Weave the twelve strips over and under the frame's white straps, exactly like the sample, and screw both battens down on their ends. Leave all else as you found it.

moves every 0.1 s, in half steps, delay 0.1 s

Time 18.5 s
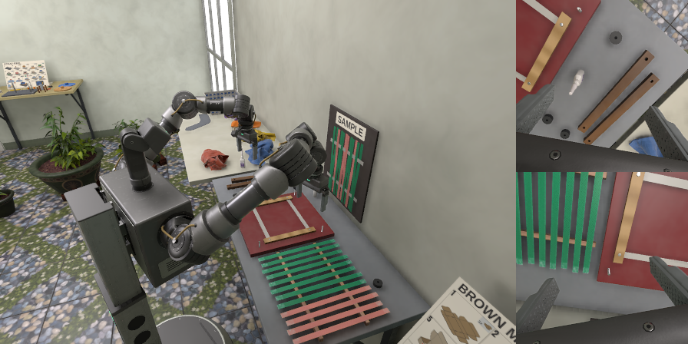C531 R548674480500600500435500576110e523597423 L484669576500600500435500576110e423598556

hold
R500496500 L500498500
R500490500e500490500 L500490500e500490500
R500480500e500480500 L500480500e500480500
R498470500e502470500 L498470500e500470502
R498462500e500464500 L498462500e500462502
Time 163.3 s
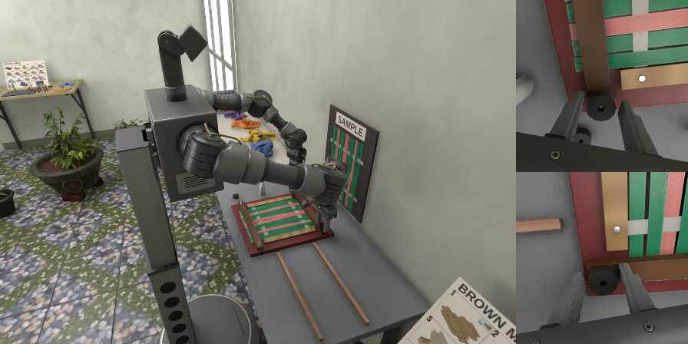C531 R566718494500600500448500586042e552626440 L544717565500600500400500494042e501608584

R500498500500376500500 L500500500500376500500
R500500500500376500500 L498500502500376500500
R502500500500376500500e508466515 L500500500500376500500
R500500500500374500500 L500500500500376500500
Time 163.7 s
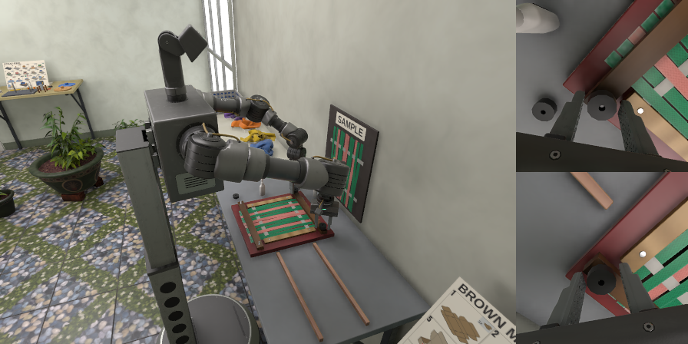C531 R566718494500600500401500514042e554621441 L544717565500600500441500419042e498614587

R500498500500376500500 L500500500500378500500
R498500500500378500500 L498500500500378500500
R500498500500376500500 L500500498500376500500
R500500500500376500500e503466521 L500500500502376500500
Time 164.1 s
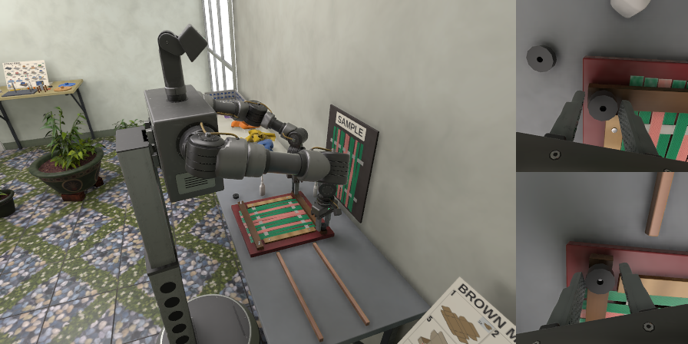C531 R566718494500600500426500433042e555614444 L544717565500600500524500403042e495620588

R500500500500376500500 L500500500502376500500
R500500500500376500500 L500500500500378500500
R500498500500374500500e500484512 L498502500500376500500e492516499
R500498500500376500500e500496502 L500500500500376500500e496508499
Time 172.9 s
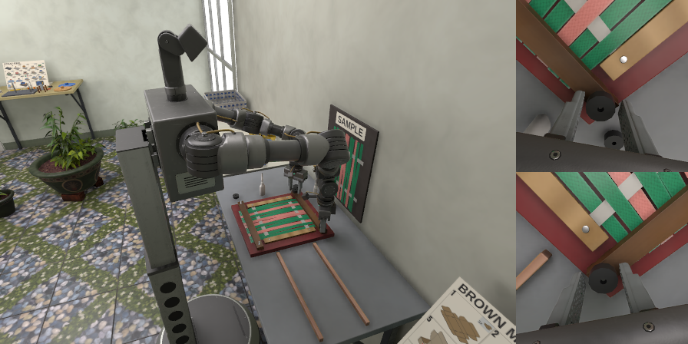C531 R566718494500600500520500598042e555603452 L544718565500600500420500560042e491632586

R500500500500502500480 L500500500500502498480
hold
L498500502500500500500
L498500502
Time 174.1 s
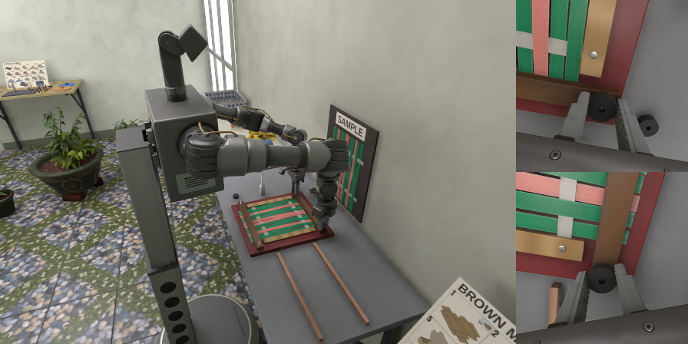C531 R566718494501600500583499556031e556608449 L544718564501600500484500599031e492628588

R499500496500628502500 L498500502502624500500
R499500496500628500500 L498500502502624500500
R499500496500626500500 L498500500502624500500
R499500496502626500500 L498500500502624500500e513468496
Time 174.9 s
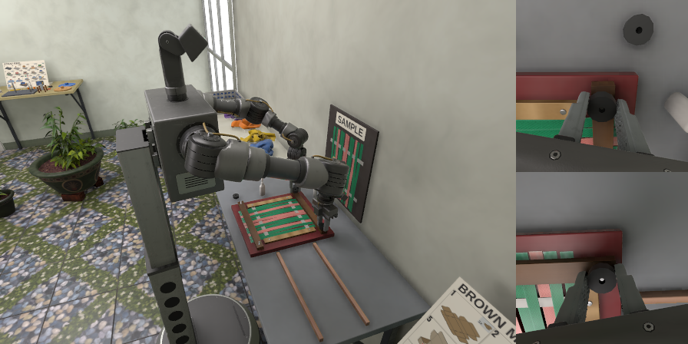C531 R566718494500600499526499404031e553622442 L544718565500600500599500485031e498615587

R498500498502626500500 L498500500500624498500
R499500496502628500500e497514492 L498500500500626498500
R499500496502626500500e501502494 L498500500500624498500e509480493
R499500496502626498500e501502492 L496500499500624498500e502494500
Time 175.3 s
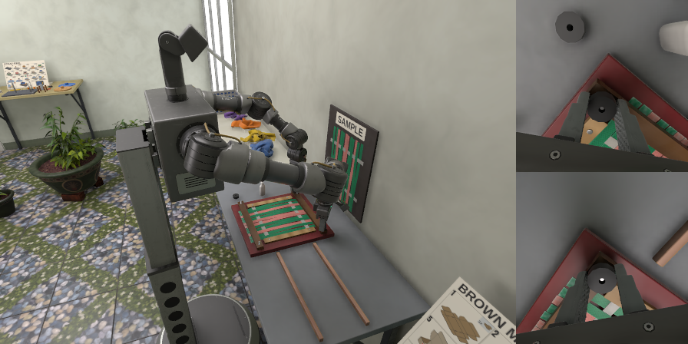C531 R566718494500600499442499419031e552625441 L544718564500600500551500414031e500609584

R499500496502626498500e501502494 L496500499500622498500e499502508
R499500496500628498500e501502494 L496500499500624498500e497502506
R499500496500626498500e501502494 L496500501500624500500e497502504
R499500496500626498500e501502494 L496500501500624500500e497500504
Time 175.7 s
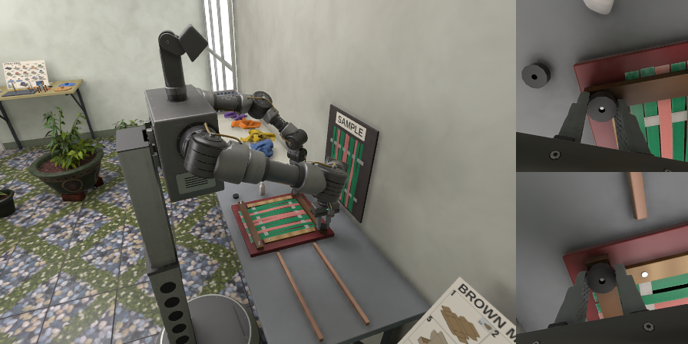C531 R566718494499600500401499484031e552625441 L544718564500600500477500403031e500609584

R499500496500626498500e501502496 L496500501500624500500e499500504
R499500496500628498500e501500496 L496500501500624500500e500500502
R499502496500628498500e500500498 L498500502500624500500e500500502
R499502496498626498500 L498500502500624500500e500502502
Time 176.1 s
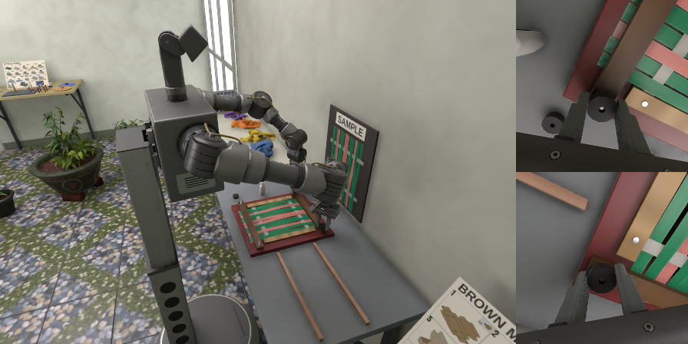C531 R566718494499600500425499566031e552626441 L544718564500600500410500456031e500609584

R499502496498598498511e496510497 L498500502500596500510
R499500496498552498500 L498500502500550500500
hold
hold
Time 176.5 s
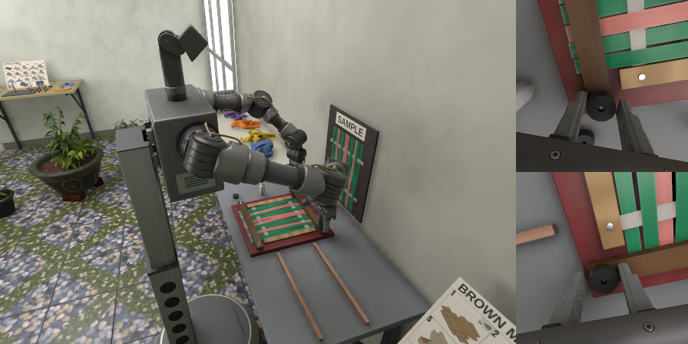C531 R566718494500600500472500596042e552627440 L544718565500600500401500510041e501608584

R500500502500476500500 L500498500500474500500
R502500502500432500500 L500500500500428500500
R502500500500400500500 L500500498500392500500
R500500500500388500500 L500500500498380500500
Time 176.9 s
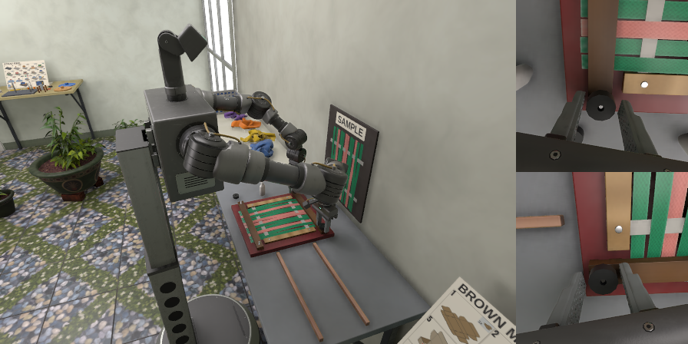C531 R566718494500600500445500583042e552626440 L544718565500600500402500478041e500610585

R498500500500386500500e509472507 L500500500500380500500
R498498500500386500500 L500500500500382500500
R500498500500386500500 L500500500500382500500
R500500500500388500500 L500500502500380500500
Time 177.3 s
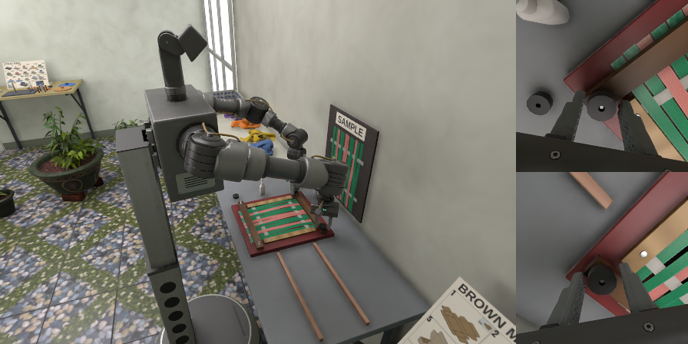C531 R566718494500600500402500517042e554621442 L544718565500600500452500412041e497616587

R500500500500388500500e506470515 L498500498500380500500
R500500500500388500500 L500500498500382500500
R500498500500386500500 L500500500500382500500
R498498500500386500500 L498500500500380500500
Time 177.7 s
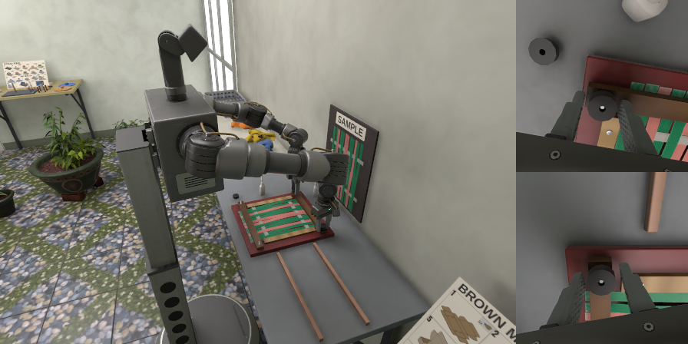C531 R566718494500600500419500441042e555615444 L544718564500600500535500406041e495622588

R500500500500386498500e503468521 L500500500500380500500
R500500500500388500500 L500500500500380500500
R500498500500412500480 L500500500500406500481e496512497
R500498500500454500500 L500500502500452500500
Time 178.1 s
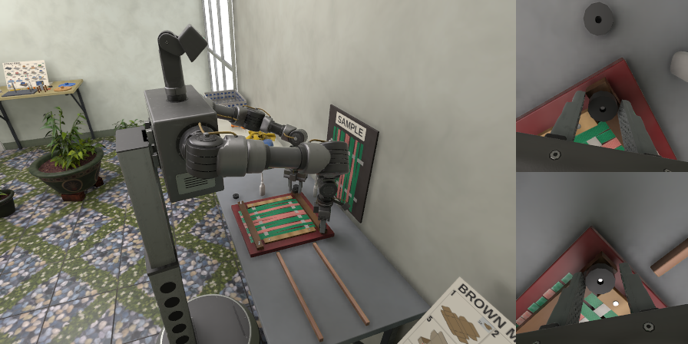C531 R566718494500600500487500401042e555609448 L544718564500600500594500465041e493627587

L500500500
hold
hold
hold
R499500496500528500500 L498500500502524500500
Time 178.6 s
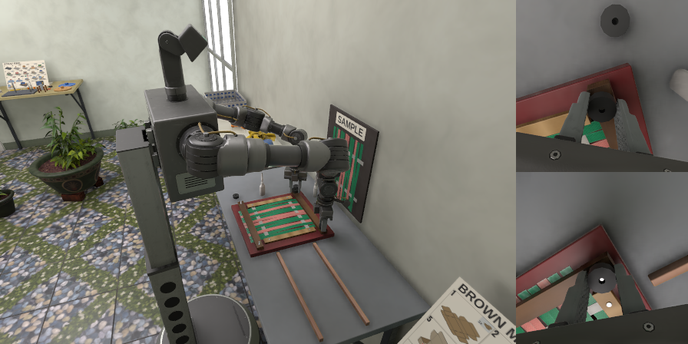C531 R566718494500600500499500400030e555607449 L544718565501600500597499476030e492628588

R499500496500572500500 L498500500502564500500
R499500496500608500500 L498500500502596500500
R499500496500620500500 L496500499502608500500
R498500498500624500500e497530481 L496500499502612500500
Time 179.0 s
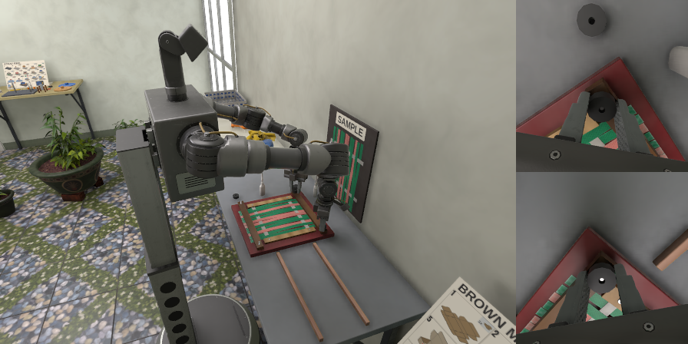C531 R566718494500600500458500409030e555611447 L544718564500600499581499442030e493626588

R499500496500624500500 L496500499502612500500
R499500496500624500500 L496500501502612500500
R499500496500624500500 L496500501502612500500
R499500496500624500500e494528485 L496500501502610498500
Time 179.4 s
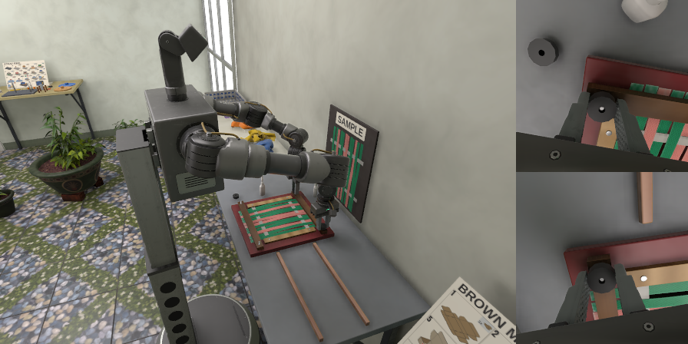C531 R566718494500600500404500473030e555617444 L544718564500600499516499401030e495621587

R499500496500624500500 L496500501502610498500
R499500496500624500500 L496500501502610500500
R499502496500624500500e492528489 L496500501502610500500
R499502496500600500500 L496500501500610500500
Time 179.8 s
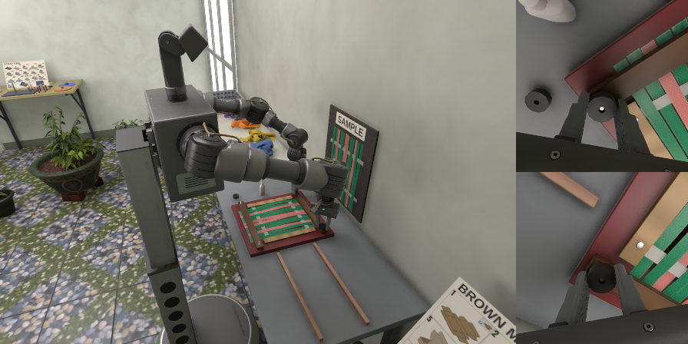C531 R566718494500600500416500554030e553623441 L544718564500600500442500419030e497616587

R499502496500560500500 L498500502500614500500
L498500502502592500500
L498500502502552500500
hold
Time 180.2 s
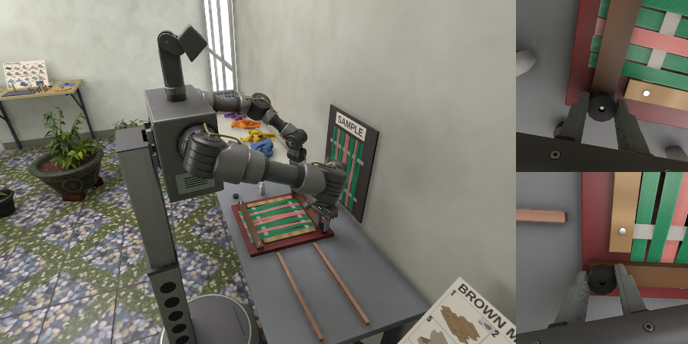C531 R566718494500600500445500584031e552625440 L544718564500600500403500475031e499611585

hold
R502500498500508500513 L498500500500508500513
hold
hold
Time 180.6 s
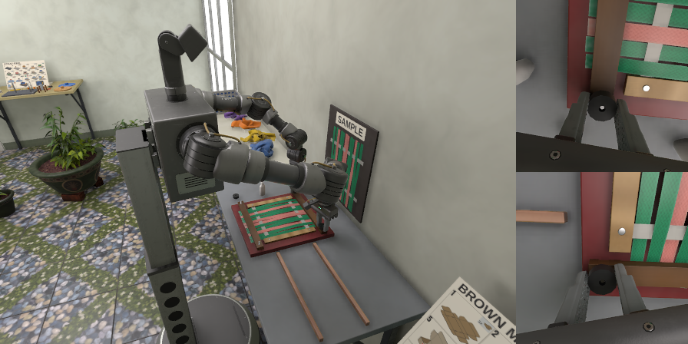C531 R566718494500600500446500584031e552625440 L544718565500600500402500482036e500611585

hold
hold
R498500500 L500500500500500500500
hold
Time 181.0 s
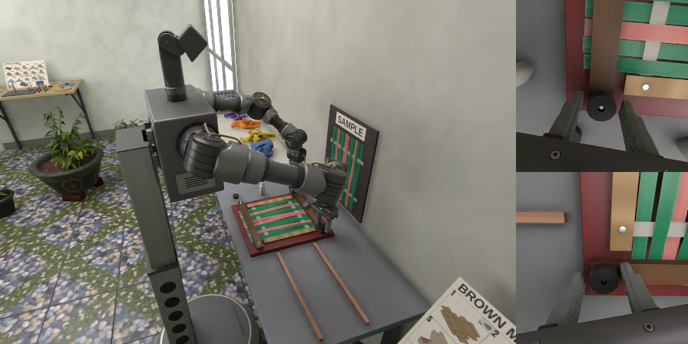C531 R566718494500600500448500585044e552626440 L544718565500600500401500484044e500611585

hold
R500500500
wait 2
R500484500500498500500 L498484500e501480504
R498466500500492500500e512468498 L496468497500498500500
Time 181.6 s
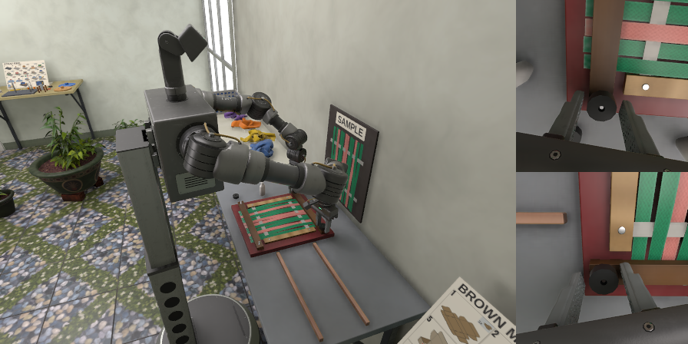C531 R566718494500600500448500586044e552626440 L544718565500600500401500484044e500611585

R496454499500472500500e518448499 L485454490500486500500
R490456497500446500500 L465454477500468500500
R484466496500420500500 L441462461500446500500
R480478495498402500500 L421478448500428500500
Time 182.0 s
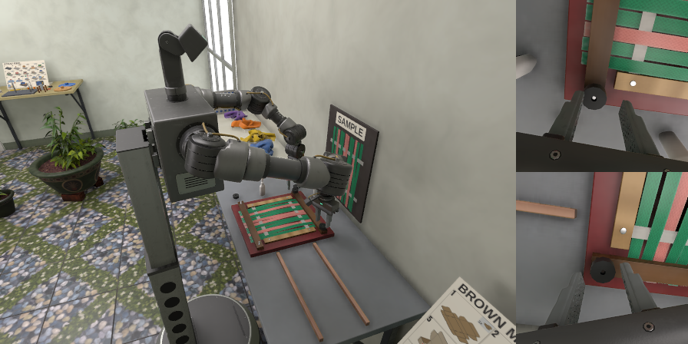C531 R565711494500600500433500574044e555618439 L541710562500600500404500473044e499604589

R480490495498394500500 L406492436500412500500
R483498493500394502500e506474501 L397500429500402500500
R483502493500394502500 L393502428500400502500
R483504493500398500500 L393504428500400502500
